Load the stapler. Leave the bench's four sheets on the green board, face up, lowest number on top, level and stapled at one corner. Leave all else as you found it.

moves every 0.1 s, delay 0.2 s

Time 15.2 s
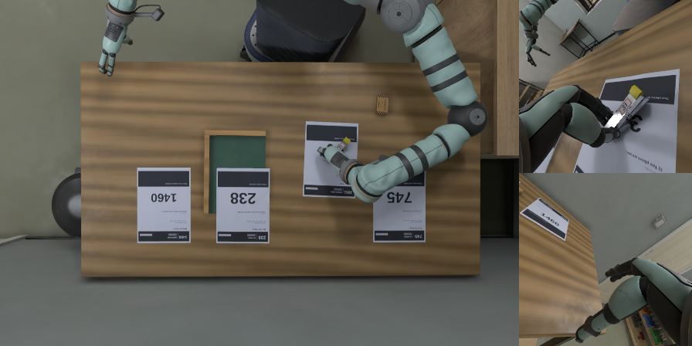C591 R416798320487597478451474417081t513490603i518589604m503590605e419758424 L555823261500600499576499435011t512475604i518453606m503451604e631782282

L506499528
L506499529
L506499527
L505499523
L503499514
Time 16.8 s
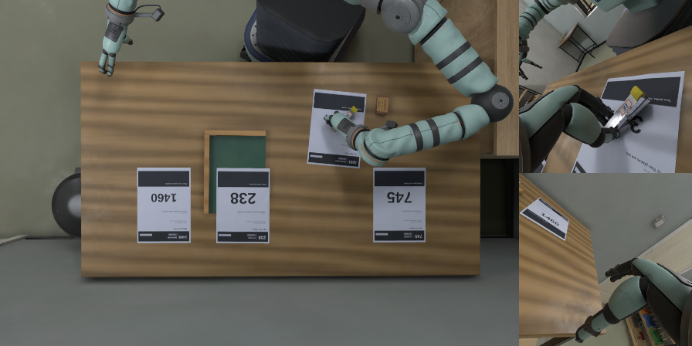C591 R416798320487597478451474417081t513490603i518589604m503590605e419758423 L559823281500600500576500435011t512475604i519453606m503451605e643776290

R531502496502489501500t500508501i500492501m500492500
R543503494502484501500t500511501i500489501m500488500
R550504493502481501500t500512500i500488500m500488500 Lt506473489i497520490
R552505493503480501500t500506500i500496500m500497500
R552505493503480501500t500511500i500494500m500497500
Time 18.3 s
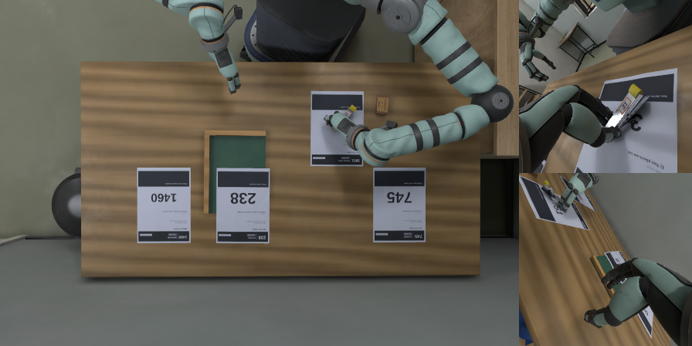C591 R489807310499599486540488409050t513508604i518571605m504572605e418771382 L559823281500600500576500435011t513476604i518453606m503451605e643776290

R552504493503481501500
R552504493503481501500
R552504493502480500500 Lt503473489i499521489m501505498
R552504493502480500500
R552504493502481500500
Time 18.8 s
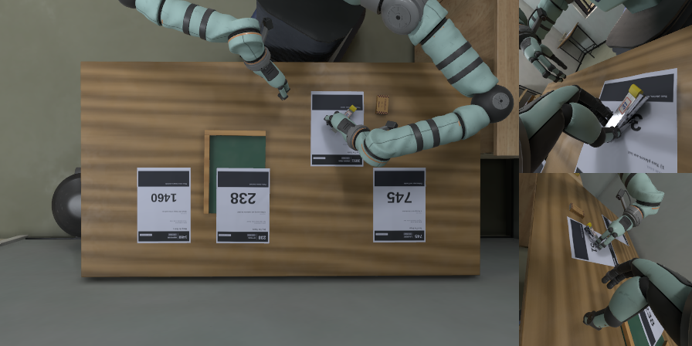C591 R518810306501600492571494430052t513507604i518572605m504572605e431775356 L559823281500600500576500435011t513476604i517453606m503451605e643775290

R551505493503481500500
R551505493503481500500
R548506493502482500500
R535511495501487500500
R520516498500493500500
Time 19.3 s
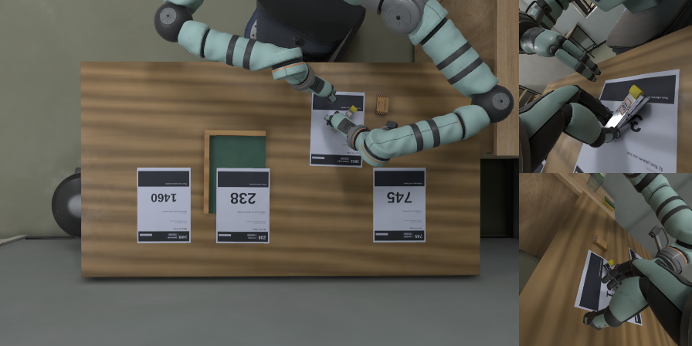C591 R547814302501600499592499461052t513507604i518572605m504572605e454778337 L559823281500600500576500435011t512476604i517453606m504451605e643775290

R508519500500497499500
R502518500
R499513500
R499508501
R500504502
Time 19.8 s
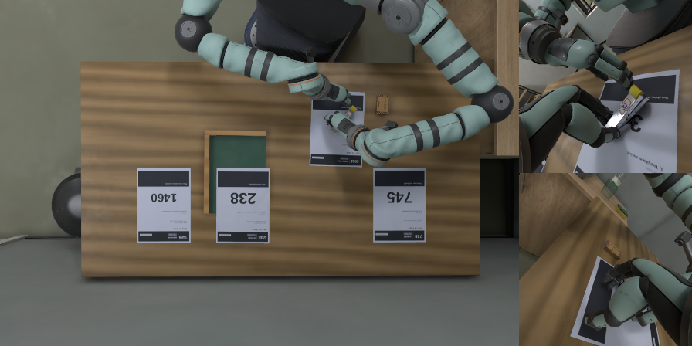C591 R555823300501600500596499471052t513507604i518572605m504572605e465785333 L559823281500600500576500435011t512476604i517453606m504451605e643776290

hold
hold
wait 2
R499499501
R497499501t500501500
hold
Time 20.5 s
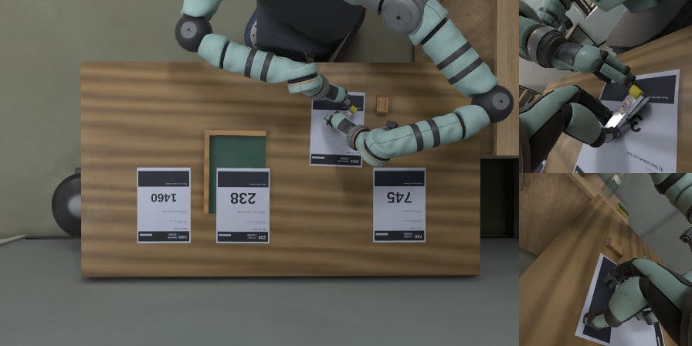C591 R555825300501600500596499470052t513507604i518572605m503572605e465787334 L559823281500600500576500435011t512476604i517453606m504451605e643776290

hold
Lm500504499
hold
R500500502m500499500
R500502502
R499503502
R499503501m500499500
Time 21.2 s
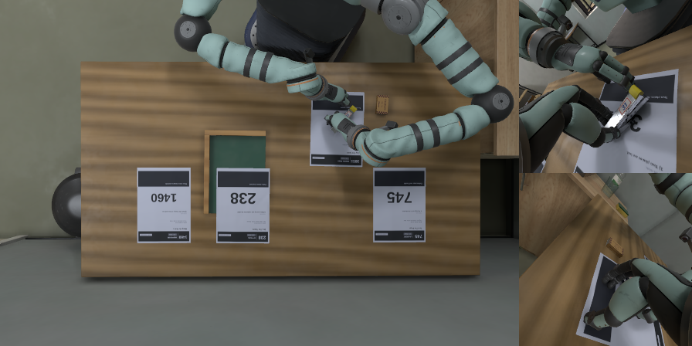C591 R554825300501600500596499470052t512507604i518572605m504572605e464787334 L559823281500600500576500435011t512476604i517453606m504451605e643776290

Rm500498500
Rt501499500
hold
Rt501499501
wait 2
L498499499
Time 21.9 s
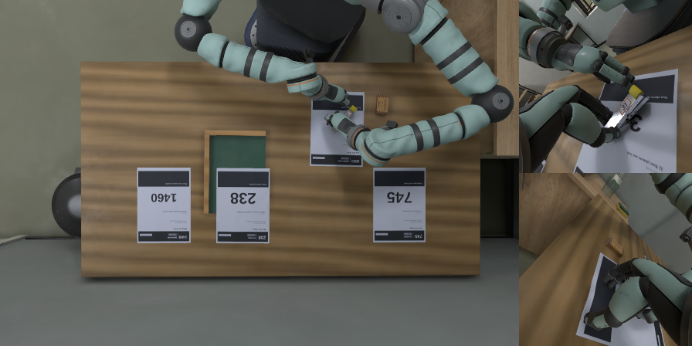C591 R554825300501600500596499470052t512507604i518572605m503572605e464787334 L559823281500600500576500435011t512476604i517453606m504451605e643776290

L497499497
Rm500498501 L496499496
Rt501499500 L496499496
L497499496
L497499496
